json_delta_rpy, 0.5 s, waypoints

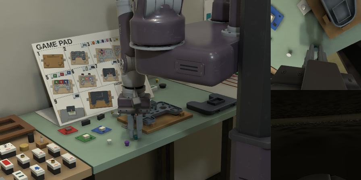R 553 -389 49, 26 -2 -97, -10 -100 0, 32. L 233 71 22, 0 1 -100, -85 -53 0, 14. Base. Camera -493 962 546, 60 -74 -32, -78 -62 -4

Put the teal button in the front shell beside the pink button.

{"right": {"position": {"x": 0.1, "y": -0.1, "z": -0.2}}, "left": {"position": {"x": 3.1, "y": -3.9, "z": 20.0}, "rotation": {"roll": -0.2, "pitch": -0.2, "yaw": 0.0}, "grip": 0.09}, "base": {"forward": 0.1, "left": -0.1, "turn_left": 0.1}}
